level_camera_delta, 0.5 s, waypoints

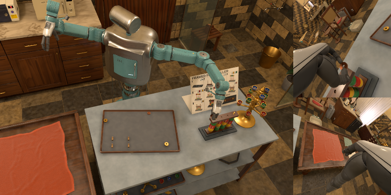R -526 966 1266, 0 100 0, -35 0 -94, 96, tips 15 -12 123, 21 106 124, 4 106 125. L 528 1282 987, -1 100 0, 11 0 99, 9, tips 17 -29 107, 18 -63 108, 6 -44 63. Base. Camera 2281, 5 75 66, 100 -7 0

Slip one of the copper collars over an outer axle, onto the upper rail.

R500500500 L538500506500500499491t500493497i501507497m500500500 B500500500
